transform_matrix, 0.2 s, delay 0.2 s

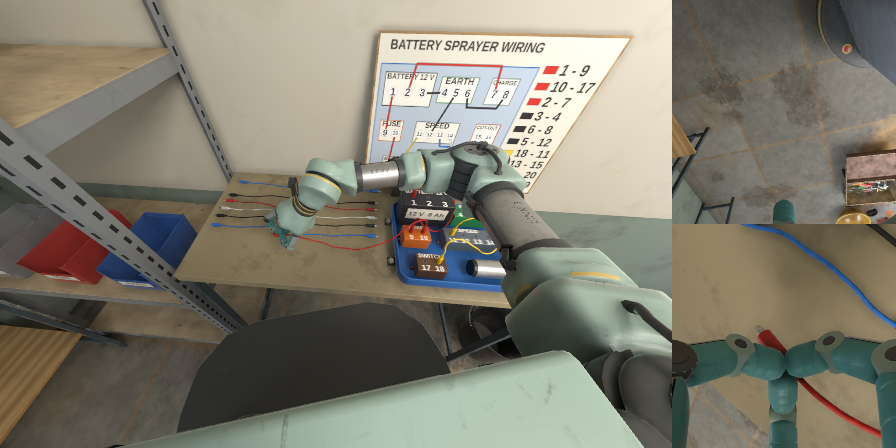R 482 71 50, 19 49 -85, -32 -79 -53, 2, tips 0 -8 130, 9 4 131, -8 4 131. L 220 384 325, 0 0 -100, 0 -100 0, 142, tips 0 82 147, 71 -41 147, -71 -41 147. Base. Head -10 50. Camera 100 -11 531, 63 -11 -77, -17 -99 0
right matrix: 0.927 -0.321 0.193 0.482 -0.375 -0.787 0.490 0.071 -0.005 -0.527 -0.850 0.050; gripper: 0.002; thumb: 0.000 -0.008 0.130; index: 0.009 0.004 0.131; middle: -0.008 0.004 0.131
left matrix: 1.000 0.000 -0.002 0.220 0.000 -1.000 0.000 0.384 -0.002 0.000 -1.000 0.325; gripper: 0.142; thumb: 0.000 0.082 0.147; index: 0.071 -0.041 0.147; middle: -0.071 -0.041 0.147
base: 0.000 0.000 0.000
head: -0.173 0.874

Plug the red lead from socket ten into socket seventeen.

right matrix: 0.924 -0.337 0.183 0.477 -0.383 -0.806 0.452 0.055 -0.005 -0.487 -0.873 0.080; gripper: 0.000; index: 0.005 0.003 0.128; middle: -0.004 0.003 0.129
left matrix: 1.000 0.000 -0.003 0.220 0.000 -1.000 0.000 0.384 -0.003 0.000 -1.000 0.326
